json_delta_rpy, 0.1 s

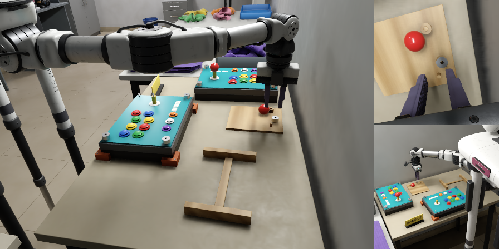R 845 284 75, -1 -1 -100, 100 9 -1, 28. Base. Camera 881 -501 480, -32 79 -52, 94 34 -7

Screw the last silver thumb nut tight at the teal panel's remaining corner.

{"arm": {"position": {"x": 2.0, "y": 1.4, "z": -2.8}}}
